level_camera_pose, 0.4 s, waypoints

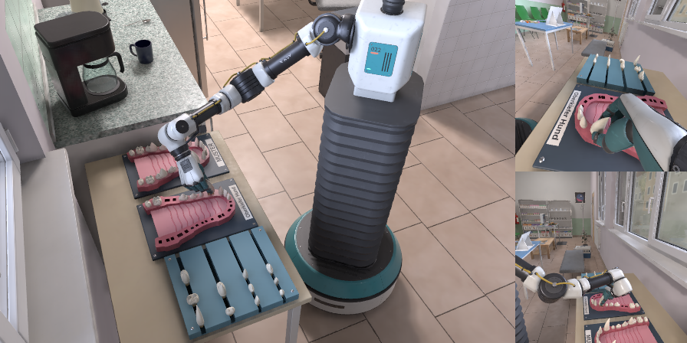R -167 1110 1071, 44 90 8, 20 -2 -98, 5, tips 15 33 124, 15 61 125, 7 45 63, -11 43 56, -22 42 51. Base. Camera 1145, 0 69 72, 100 0 0
R458777518544590508520498402005t500500500i500500500m500500500r500500500l500500500 B500500500

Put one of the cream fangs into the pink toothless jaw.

R458780518544590508520498402000t500508497i501493497r500499500
